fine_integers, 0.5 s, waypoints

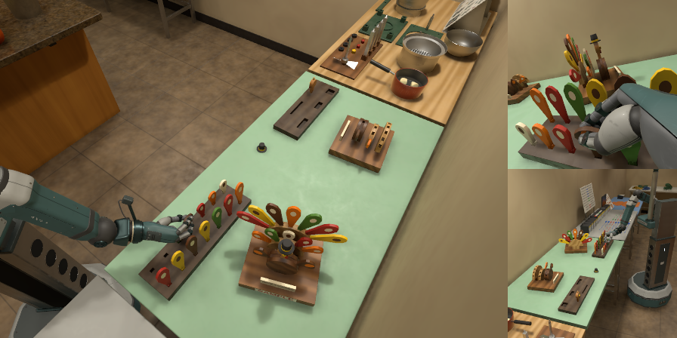R -81 673 85, -66 55 -51, 64 77 0, 3, tips 15 36 124, 23 53 126, 4 55 125. Base. Camera 370 834 920, -60 6 -80, 8 100 1
-8101,67329,8472,-7314,-20053,-4147,272,1469,3644,12439,2262,5292,12612,410,5540,12542,0,0,0

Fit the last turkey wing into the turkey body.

-8069,67367,11079,-7310,-20051,-4151,0,1683,5716,11671,2007,3841,12014,440,4917,12256,-2,-1,-5
